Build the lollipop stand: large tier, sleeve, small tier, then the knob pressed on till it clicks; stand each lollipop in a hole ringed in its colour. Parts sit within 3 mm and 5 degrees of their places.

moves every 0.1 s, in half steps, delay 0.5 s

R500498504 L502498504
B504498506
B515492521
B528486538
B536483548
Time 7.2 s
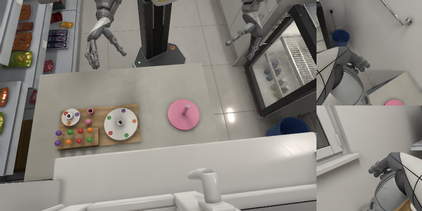C569 R457638352544553428426476437104t509490633i525612635m507613635r489613631e378637440 L589651373454565440412456519104t509510633i525388635m506387635r489387631e649629466

R506504490 L504506490 B536483548
B528487538
B515493521
hold
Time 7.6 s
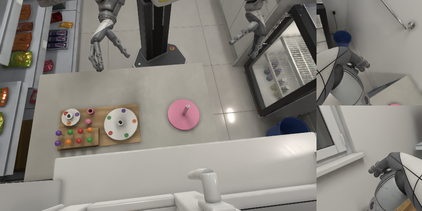C569 R467638343549553430430476433104t509490633i525612635m507613635r489613631e383637425 L597650373458565437411457514104t509510633i525388635m506387635r489387631e652629467

hold
hold
hold
hold
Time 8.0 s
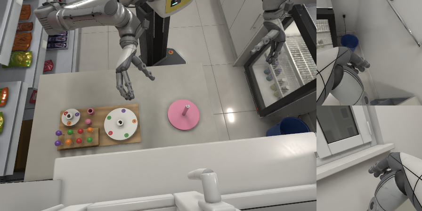C569 R490639323556554437438476425104t509490633i525612635m507613635r489613631e395637398 L616652367465566433410456504104t509510633i525388635m506387635r489387631e658629470

hold
hold
hold
hold
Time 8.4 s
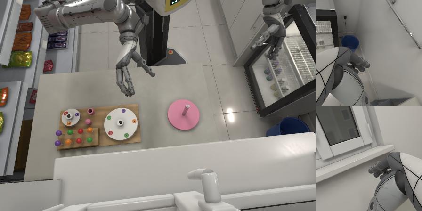C569 R488638325556553437438476425104t509490633i525612635m507613635r489613631e395637399 L614650369465566433410456504104t509510633i525388635m506387635r489387631e658629470

hold
Ri499500500m500497500
Ri497500500m499479497r499486501
Ri494500500m499449481r499458493
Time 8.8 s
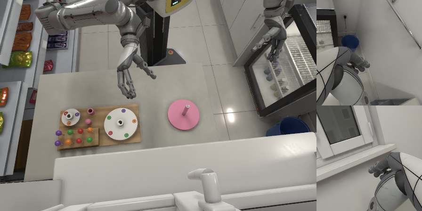C569 R489638325556553437438476425104t509490633i525612635m507613635r489613631e395637398 L615651369465566433410456504104t509510633i525388635m506387635r489387631e658629470

Ri493500499m500442455r500436464
Rm501462452r501451446
Rm501487468r502477455
hold
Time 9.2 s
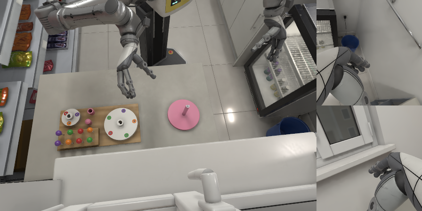C569 R489639325556553437438476425103t509490633i524612635m506605635r488609632e395637398 L615651369465566433410456504104t509510633i525388635m506387635r489387631e658629470

Rm500499496r501499493
Rm500500498r500500495
hold
hold
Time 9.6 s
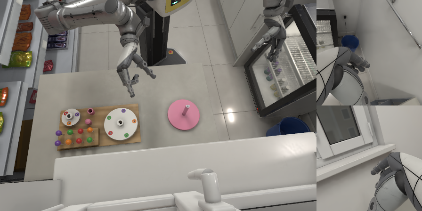C569 R489638325556553437438476425074t509490633i517612634m506548584r489544581e395637398 L615651369465566433410456504104t509510633i525388635m506387635r489387631e658629470

hold
hold
hold
hold
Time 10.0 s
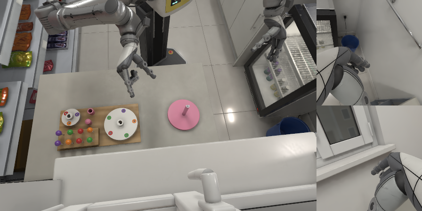C569 R489638325556553437438476425074t509490633i517612634m506547580r489543572e395637398 L615651369465566433410456504104t509510633i525388635m506387635r489387631e658629470

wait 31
R492496500504496502500t500503501i499495502
R480498495506492502500t501506501i500490502
R464524490508488502500t502509501i500487501
R453556488510486504500t502510500i500489500
R445574485512486505500t502509499i500491499
R443580483512486505500t502509500i500491500e475540565
R443582481510484504500t502509500i500496500e479524561
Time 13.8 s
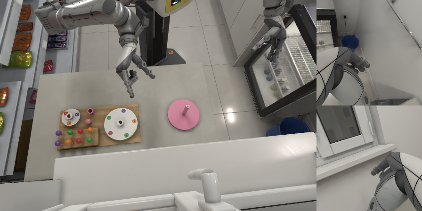C569 R487638324557555440441477423068t509493634i516607636m506547580r489543572e394639401 L615651369465566433410456504104t509510633i525388635m506387635r489387631e658629470

R443582481510484504500t501505500i500496500
R441582481512486507500t501504500
R441582481512486507500t500502500i500496500e494524530
R447584483512486507500t501512499i501487499m500500498r500501498e499528518
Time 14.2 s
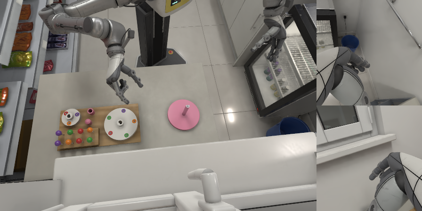C569 R476654320561562451450482415048t511506634i516593635m506547580r489543572e388651414 L614651369465566433410456504104t509510633i525388635m506387635r489387631e658629470

R453586484510484506500t500501500i500501500m501500500r500501500
R463584488510484506500i500504500m500500501
R472584493510486508500i499507500r500500501
R482584495508488508500
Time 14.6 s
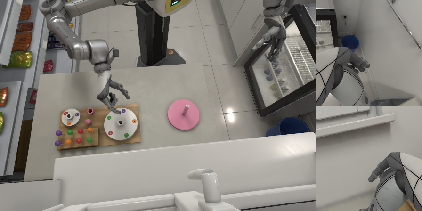C569 R463673316563569464461488409040t512512634i516588635m506547580r489543572e385654424 L615651369465566433410456504104t509510633i525388635m506387635r489387631e658629470

R490582497508488506500
R496580500508488506500
R500576500506488508500
R502560500506490506500
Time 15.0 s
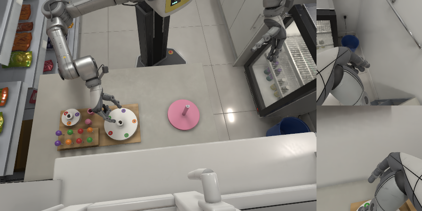C569 R455693313563574477473494404038t512513634i516588635m507547580r489544571e385656424 L615651369465566433410456504104t509510633i525388635m506387635r489387631e658629470

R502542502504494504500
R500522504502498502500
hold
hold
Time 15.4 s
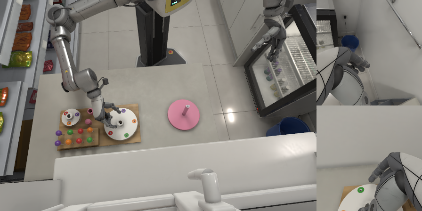C569 R453711313561579487482498402039t512513634i516589635m506547580r489544572e388663421 L615651369465566433410456504104t509510633i525388635m506387635r489387631e658629470

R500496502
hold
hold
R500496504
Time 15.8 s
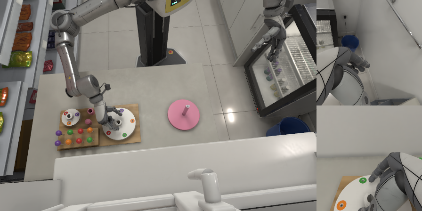C569 R453718313560580491485500401039t512513634i516589635m506547580r489544572e389667420 L615651369465566433410456504104t509510633i525388635m506387635r489387631e658629470

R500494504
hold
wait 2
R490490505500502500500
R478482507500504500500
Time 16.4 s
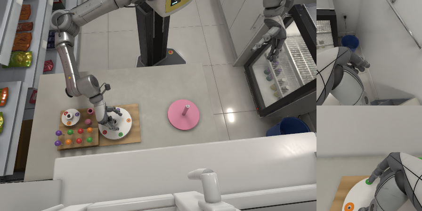C569 R453717313560580491485500401039t512513634i516589635m506547580r489544572e389666420 L615651369465566433410456504104t509510633i525388635m506387635r489387631e658629470

R468482508500504500500
R464490508500506500500
R478504505
R494514504500504500500
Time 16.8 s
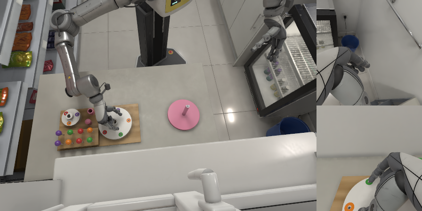C569 R452717313560580490484500401039t512513634i516589635m506547580r489544572e389666421 L615651369465566433410456504104t509510633i525388635m506387635r489387631e658629470

R500512502
hold
hold
hold
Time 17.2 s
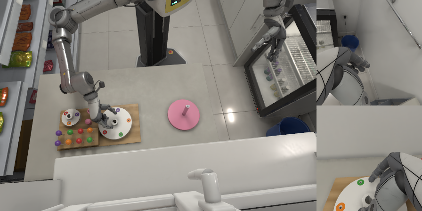C569 R446715314559580489481500402039t512513634i516589635m506547580r489544572e388665424 L615651369465566433410456504104t509510633i525388635m506387635r489387631e658629470

R500512504t501505500i500496500
R500526502t501506500i500495500
R502528502i500495500
R502520502i500495500
R500510504i500495500
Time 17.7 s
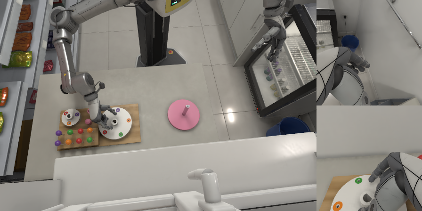C569 R446717314559580488480500402039t512513634i516589635m506547580r489544572e388666424 L615651369465566433410456504104t509510633i525388635m506387635r489387631e658629470

Rt500501500i500495500
Rt500503500i500496500
Rt501504500i500496500
Ri500496500
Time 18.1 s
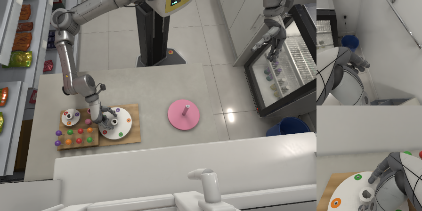C569 R446722314559580488480500402031t513518634i516584635m506547580r489544572e389669424 L615651369465566433410456504104t509510633i525388635m506387635r489387631e658629470

R500498502t501504500i500496500
Rt501504500i500496500
Ri500496500
Rt501504500i500495500
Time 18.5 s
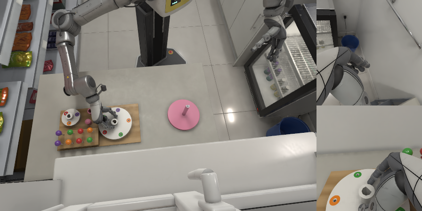C569 R446723314559580488480500402026t514520634i516578635m506547580r489544572e389670424 L615651369465566433410456504104t509510633i525388635m506387635r489387631e658629470

Ri500501500
Rt500504499i500496499
Rt501512497i502487496m500500497r500500497
R500494502t502519494i503478493
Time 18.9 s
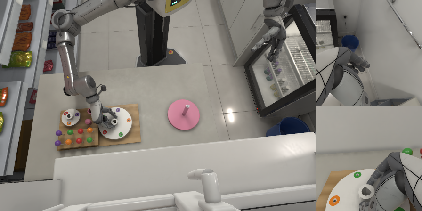C569 R446723314559580488480500402020t514525634i517575635m506547580r489544572e389670424 L615651369465566433410456504104t509510633i525388635m506387635r489387631e658629470

R502480502498506500500t502521494i503478493m500500496r500500497
R506462504498514500500t502521494m500500497r500500497
R519456511500522500500t501521494m500500497r500500497e489442485
R537456514502528500500t502521494m500500497r500500497e497472488
R547454514502532500500t502521494m500500497r500501497e506514490
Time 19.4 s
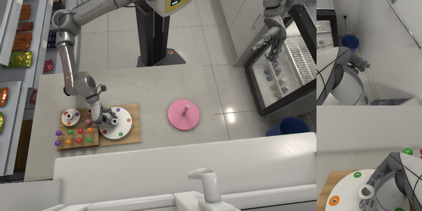C569 R446723314559580488480500402016t515528634i517572635m507547578r489544569e389670424 L615651369465566433410456504104t509510633i525388635m506387635r489387631e658629470

R549454513500536500500t502521494m500500497r500501497
R552454511500536502500t502521494m500500497r500501497
R553452513500536502500t502521494m500500497r500501497
R555452515500536500500t502521494m500500497
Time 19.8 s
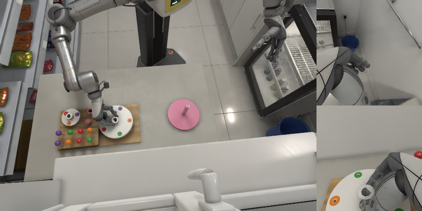C569 R450715315557580479465500406016t515528634i517571635m507547574r489544566e387661424 L615651369465566433410456504104t509510633i525388635m506387635r489387631e658629470

R557454515500536500500t502522494m500501498r500501499
R557456513502536500500t502522494
R557456513502536500500t502522494m500501499
R557456515502536500500t502521494e556474391
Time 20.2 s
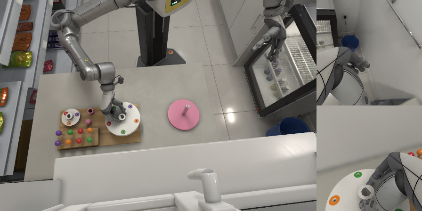C569 R461706316548580464441500419016t515528634i517571635m507547570r489545562e391669419 L615651369465566433410456504104t509510633i525388635m506387635r489387631e658629470

R557456515502536500500t502521494e564446383
R555460515502534502500t502521494e572442387
R555464515502532502500t502521494e579436394
R547470512504528500500t502521494e569412409
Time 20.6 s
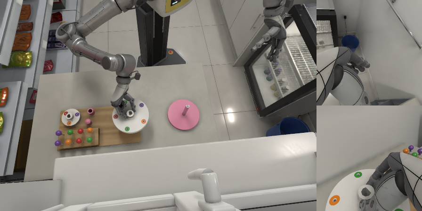C569 R472697318538579452421500438016t515528634i517571635m507548568r489546561e399671401 L615651369465566433410456504104t509510633i525388635m506387635r489387631e658629470

R538478510504522500500t502521494e556390429
R528482509504518500500t502521494e553386445
R526482509504518500500t502521494
R526484509504518500500t502521494e560416459 Le498506498
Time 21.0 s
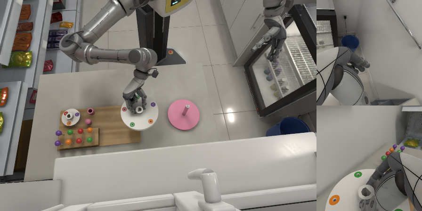C569 R484689320524579443408500461016t515528634i517571635m507549568r489546561e413659378 L615651369465566433410456504104t509510633i525388635m506387635r489387631e658629470

R528484507502516500500t502521494e562416465
R528484509502516500500t502521494e562428471
R530484510502518500500t502521494e570444471
R544480510502524500500t502521494e590442466
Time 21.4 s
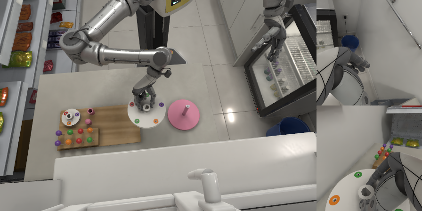C569 R491685321515579441403500476016t515528634i517571635m507549568r489546561e426638365 L615651369465566433410456504104t509510633i525388635m506387635r489387631e658629470

R557478513502530500500t502521494e612436466
R567478513500534500500t502521494e622444470
R571480514500534502500t502522494e621454478
R571484514500534502500t502522494e619464486
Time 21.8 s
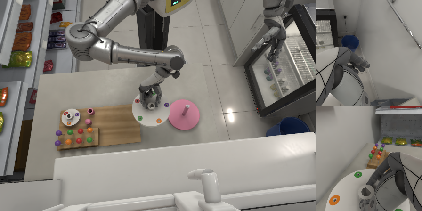C569 R497682322507579440401500489016t515528634i517571635m507549568r489546561e439622358 L615651369465566433410456504104t509510633i525388635m506387635r489387631e658629470

R569488514500536500500t502521494e613476492
R569490514500536498500t502521494e606488495
R570492512500534498500t502521494e602492501
R566494511500534500500t502522494e598492507
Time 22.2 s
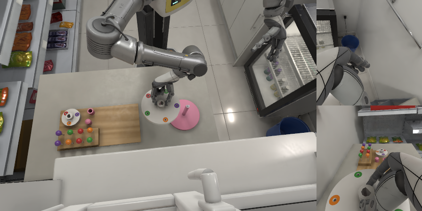C569 R510679324492580440401500514016t515528634i517571635m507549568r489546561e463610352 L615651369465566433410456504104t509510633i525388635m506387635r489387631e658629470

R564494511500534500500t502522494e592500509
R552498509500534498500t502521494e576504510
R538502506500532498500t502522494e562508509
R532518506500532498500t502522494e560514509
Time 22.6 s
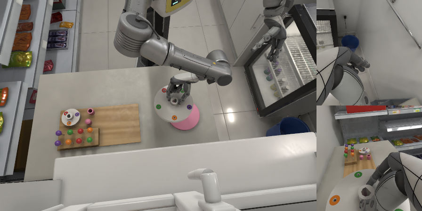C569 R525677327475580445409500540016t515528634i517571635m507549568r489546561e486605351 L615651369465566433410456504104t509510633i525388635m506387635r489387631e658629470

R532538506500532500500t502522494e566526509
R524544505500528500500t502522494e558532507
R512538503500520498500t502522494e536528504
R502522502498512498500t502522494
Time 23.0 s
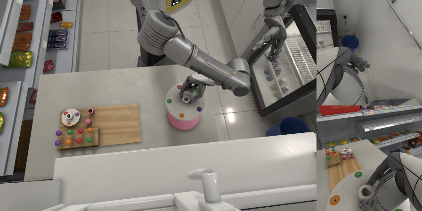C569 R536677328462580453422500563016t515528634i517571635m507549568r489546561e502605353 L615651369465566433410456504104t509510633i525388635m506387635r489387631e658629470

Rt502522494
Rt502522494
Rt502522494
Rt502522494
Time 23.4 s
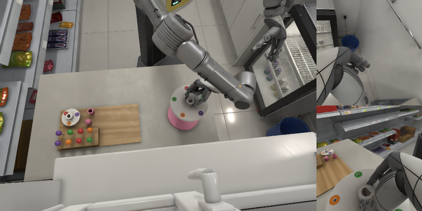C569 R541686329452580463438499578016t515528634i517571635m507549568r489546561e513610355 L615651369465566433410456504104t509510633i525388635m506387635r489387631e658629470

R498500502500498500500t502522494
R498502504498494498500t502522493
R496504504498494498500t502522493
R496502504498494498500t502522493
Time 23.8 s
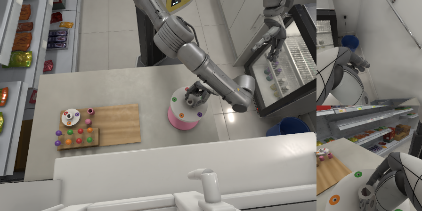C569 R541687329452580463439500579016t515528634i517571635m507549568r489546561e513611355 L615651369465566433410456504104t509510633i525388635m506387635r489387631e658629470

R498510504498496500500t502521494
R500520502t502521494
R500534502t502521494
R498544502t502521494
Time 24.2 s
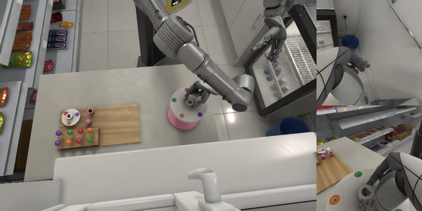C569 R541688329454580461437502577016t515528634i517572635m507549568r489546561e512610355 L615651369465566433410456504104t509510633i525388635m506387635r489387631e658629470

R498554504t502521494
R498564504t502521494
R500568502t502522494
R500568502t502522494
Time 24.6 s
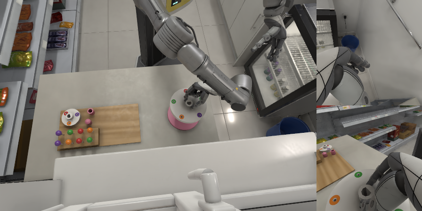C569 R540693329455580460435502576016t515528634i517572635m507549568r489546561e513613354 L615651369465566433410456504104t509510633i525388635m506387635r489387631e658629470

R498564502t502522494
R498558504t502522493
R498544504t502522493
R498528504t502522493
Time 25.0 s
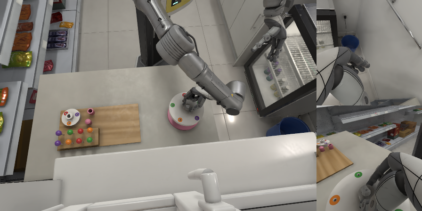C569 R540707329454579460436502576016t515528634i517572635m507549568r489546561e516623353 L615651369465566433410456504104t509510633i525388635m506387635r489387631e658629470

R498514502t502522494
Rt502522493
Rt502522494
Rt502522494
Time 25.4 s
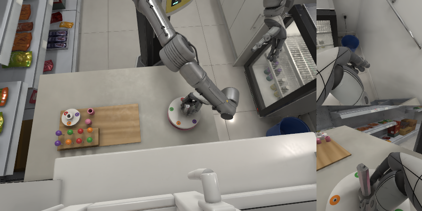C569 R540720329454579460436502576016t515528634i517571635m507549568r489546561e519632353 L615651369465566433410456504104t509510633i525388635m506387635r489387631e658629470

Rt501520495i502482495
Rt501509498i501492498
R498496502t500499500i501500500
Ri501500500
R500496502i500501500
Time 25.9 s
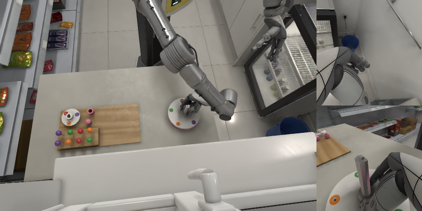C569 R540722329455580460435502576017t515527634i517572635m507549568r489546561e519633354 L615651369465566433410456504104t509510633i525388635m506387635r489387631e658629470

R500494504t500500499
R500492504t500499500i500501500
R498494502t499494500i500505500m500499502r500499502
Rt499492500i500509500m500499506r500498505
Ri499508500m500499506r500499506
Rm500500507r500499506
Rt500501500i499501500m500500506r500499505
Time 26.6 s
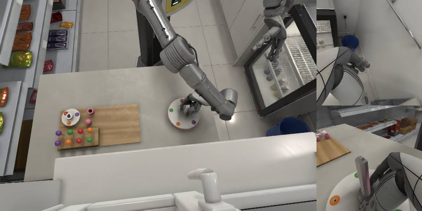C569 R540721329455580460435502576020t514525634i517574635m507549568r489546561e519633353 L615651369465566433410456504104t509510633i525388635m506387635r489387631e658629470

R500484504500498500500t500498500i500503500m500500505r500499504
R502464506t499496500i500505500
R506442508500494500500i500504500m500500502
R507422512500488500500
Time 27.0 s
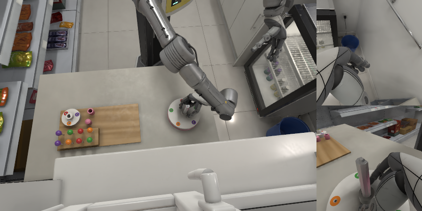C569 R540721329455580460435502576031t513518634i516583635m507547574r489545567e519633353 L615651369465566433410456504104t509510633i525388635m506387635r489387631e658629470

R507408516498484502500e496428510
R501402518498482502500e493424512
R475414515500480502500
R441436511500478502500
